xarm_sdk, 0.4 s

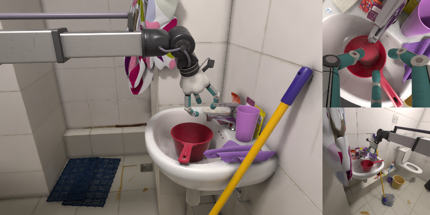R 716 -556 974, 44 -9 -89, -60 -77 -22, 51, tips 0 -33 146, 29 17 146, -29 17 146. Camera 108 -881 1265, 70 59 -40, 64 -77 -1
arm.set_servo_cartesian([716.2, -556.2, 973.8, -166.0, -23.3, -43.9])
arm.set_gripper_position(304)
arm.move_thumb(0.0, -33.2, 146.4)
arm.move_index(29.0, 17.0, 146.4)
arm.move_middle(-28.8, 16.7, 146.3)

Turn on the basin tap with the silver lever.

arm.set_servo_cartesian([754.2, -567.2, 979.1, -185.9, -29.0, -23.1])
arm.set_gripper_position(308)
arm.move_thumb(0.0, -33.5, 146.5)
arm.move_index(29.4, 17.3, 146.5)
arm.move_middle(-29.2, 17.0, 146.4)
